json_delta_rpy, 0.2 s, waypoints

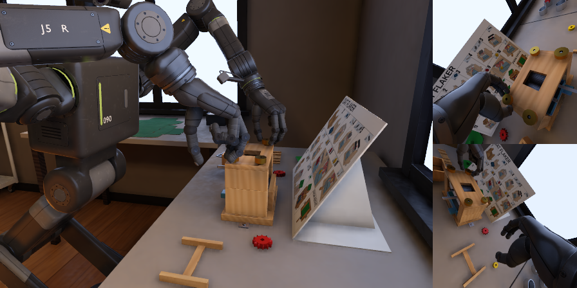R 447 -246 221, 0 0 -100, 85 53 0, 40, tips 15 19 124, 24 74 125, 6 74 125, -10 40 66, -21 39 59. L 507 84 167, -1 0 -100, -86 51 1, 28, tips 14 -25 124, 24 -69 126, 7 -69 125, -10 -41 64, -21 -39 58. Base. Camera 573 -701 377, -25 93 -28, 97 25 -2

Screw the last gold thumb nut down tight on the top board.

{"right": {"position": {"x": 0.5, "y": 1.1, "z": 0.1}, "thumb": {"thumb_x": -0.3, "thumb_y": -0.3, "thumb_z": 0.3}, "index": {"index_x": 0.0, "index_y": 0.1, "index_z": 0.0}, "middle": {"middle_x": -0.5, "middle_y": 0.4, "middle_z": 0.0}, "ring": {"ring_x": 0.0, "ring_y": 0.0, "ring_z": -0.2}, "little": {"little_x": -0.6, "little_y": -0.3, "little_z": 0.2}}, "left": {"position": {"x": 1.2, "y": 0.5, "z": -1.0}, "rotation": {"roll": 0.1, "pitch": 0.0, "yaw": 14.5}, "thumb": {"thumb_x": -0.3, "thumb_y": -0.3, "thumb_z": 0.0}, "index": {"index_x": 0.0, "index_y": -0.1, "index_z": 0.0}, "middle": {"middle_x": 0.0, "middle_y": -0.1, "middle_z": -0.7}, "ring": {"ring_x": -0.1, "ring_y": -0.1, "ring_z": 0.7}, "little": {"little_x": -0.1, "little_y": 0.0, "little_z": 1.5}}, "base": {"forward": 0.0, "left": 0.1, "turn_left": 0.0}}
